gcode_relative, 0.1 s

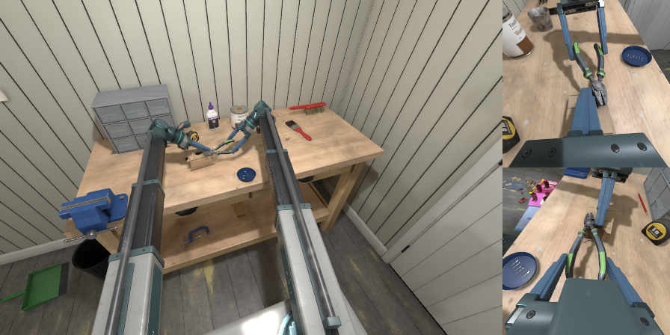R 847 -198 950, -10 74 -66, 99 14 1, 73. L 858 -85 952, 0 -76 -65, -100 -1 0, 0. Camera 38 -28 1574, 69 -24 -68, -33 -94 0

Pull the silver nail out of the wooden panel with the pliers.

T1 G91 G1 X-0.5 Y0.2 Z-0.9 A-0.1 B-0.2 C0.1 S63.6
